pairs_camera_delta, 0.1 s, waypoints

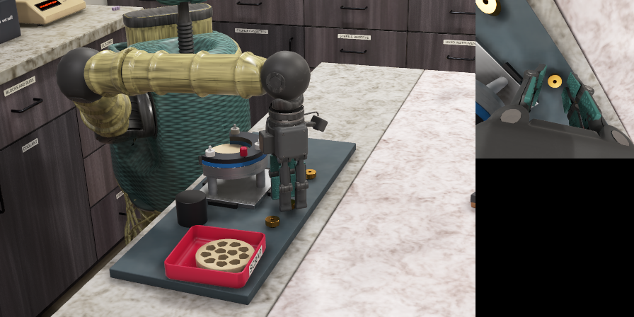R 95 67 1421, 5 92 40, 25 38 -89, 41. Camera 1700, -5 -92 -40

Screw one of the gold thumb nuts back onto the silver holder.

position x=+0 y=+5 z=+2 rotation rx=+0.1 ry=+0.5 rz=-0.1
